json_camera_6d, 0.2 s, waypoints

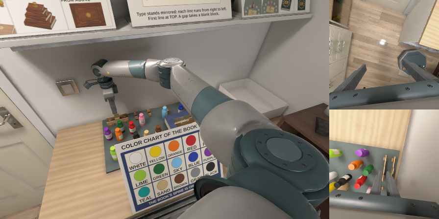R -287 6 845, 0 74 67, -34 -63 70, 14. L -655 403 93, 0 74 67, 71 -47 53, 128. Base. Head -45 42. Camera 696, 0 -74 -67
{"right": {"position": [-0.287, 0.006, 0.845], "rotation": [-0.939, 0.226, -0.258, -0.343, -0.628, 0.698], "gripper": 0.014}, "left": {"position": [-0.655, 0.403, 0.093], "rotation": [-0.707, -0.474, 0.525, 0.707, -0.473, 0.526], "gripper": 0.128}, "base": [0.000, 0.000, 0.000], "head": [-0.786, 0.732]}

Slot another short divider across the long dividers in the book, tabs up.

{"right": {"position": [-0.288, 0.021, 0.859], "rotation": [-0.940, 0.226, -0.258, -0.342, -0.629, 0.698], "gripper": 0.014}, "left": {"position": [-0.656, 0.403, 0.093], "rotation": [-0.707, -0.473, 0.525, 0.707, -0.472, 0.526], "gripper": 0.128}, "base": [0.000, 0.000, 0.000], "head": [-0.785, 0.732]}
